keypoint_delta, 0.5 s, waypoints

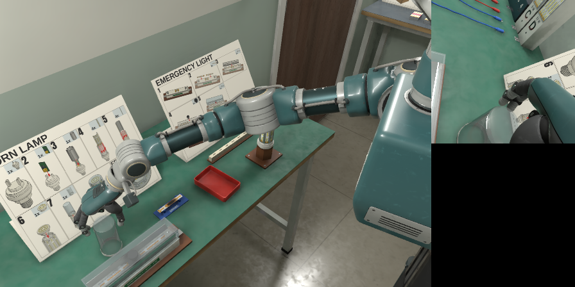R -289 775 569, 0 100 -1, -96 0 -27, 68, tips 15 6 124, 24 89 125, 6 89 125, -10 40 66, -21 39 59. Base. Camera 874, 0 66 76, 100 0 0

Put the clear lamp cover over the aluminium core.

R500504500494499498505500502t500501500i500496500m500495500r500500500l500501500 B500499500
